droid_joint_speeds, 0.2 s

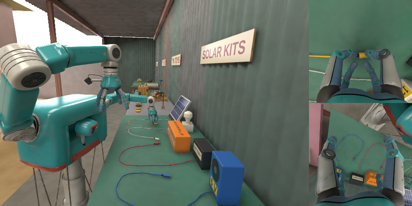R joints 131 49 -81 95 135 -98 -13, 333 -81 381, 0 0 -100, 0 100 0, 126, tips 0 -73 123, 72 0 123, 0 72 123, -72 0 123. L joints -32 85 24 83 -95 75 68, 266 735 34, 12 11 -99, 7 99 12, 29, tips 0 23 121, 19 0 121, 0 -19 121, -20 0 121. Torso joints 535. Base. Camera 705 -660 545, -29 93 -22, 95 30 2

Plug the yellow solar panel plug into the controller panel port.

[0.00, 0.00, 0.00, 0.00, 0.00, 0.00, 0.00, 0.00, 0.000, 0.000, 0.000, 0.000, 0.000, 0.000, 0.000, 0.000, 0.000, 0.000, 0.000, 0.000, -0.03, -0.05, -0.01, 0.08, -0.05, -0.08, 0.01, 0.85, 0.000, 0.012, 0.007, 0.015, 0.000, 0.011, 0.000, -0.015, 0.011, -0.019, 0.000, 0.011, 0.000, 0.000, 0.000, 0.00]
